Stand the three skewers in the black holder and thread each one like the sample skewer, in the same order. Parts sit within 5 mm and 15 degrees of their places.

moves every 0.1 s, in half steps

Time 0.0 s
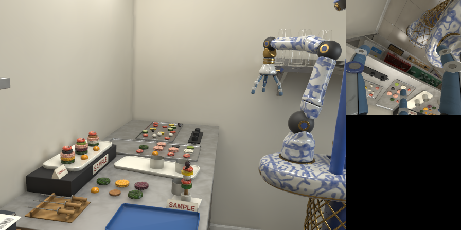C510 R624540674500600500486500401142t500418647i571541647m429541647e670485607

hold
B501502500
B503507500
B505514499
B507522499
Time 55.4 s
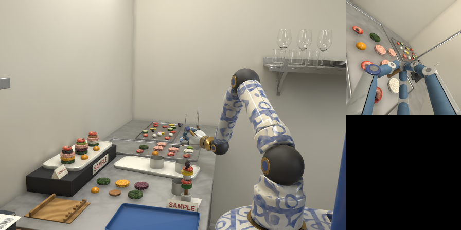C510 R516592618446509584579471554008t500483647i508505645m491505644e562516525

B500496500
Rt500517491i495489495m504489495 B499490500
B499482500
B498476500
B498470500
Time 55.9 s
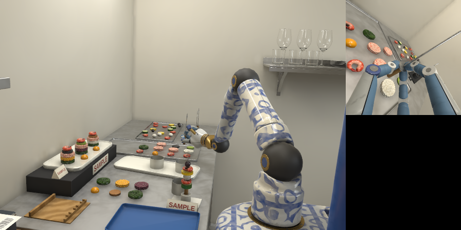C510 R518592626446509584579470554008t500484647i508505645m491505644e563516532

B498464500
B497460500
B497457500
B497454501
B497453501
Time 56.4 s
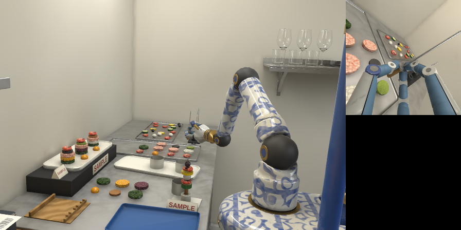C510 R524592649446509584579470554008t500484647i508505645m491505644e569516554

B496452500
B496453500
B497455500
B498459500
B498463500
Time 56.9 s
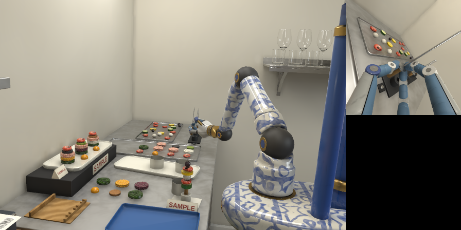C510 R530592673446509584579471554008t500484647i508505645m491505644e575516578

B498468500
B498474500
B498480500
B499487500
B500494500
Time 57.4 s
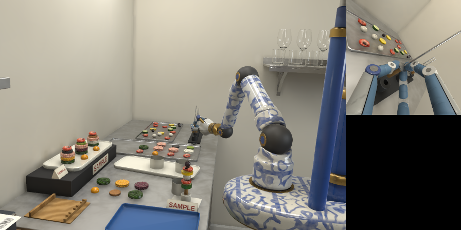C510 R533593684446509584579471554008t500484647i508505645m491505644e578516591

hold
hold
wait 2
R500500500
R502504502496500497500
R505508505494500497500
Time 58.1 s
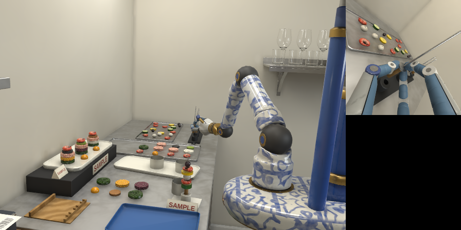C510 R533593685446511584579470554008t500484647i508505645m491505644e578516592

R506508503494500497500
R506508503494500497500
R505508505494500497500
R505508505494500497500
R504508503494500497500
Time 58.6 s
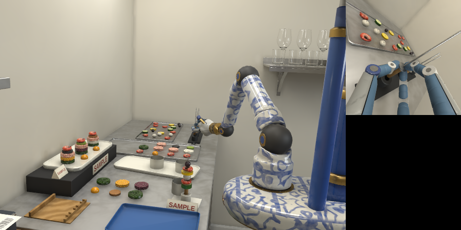C510 R535596686447517583578471556008t500484647i508505645m491505644e579516592

R504508503494500497500
R502510502
R500510502
R500510500
R500512498
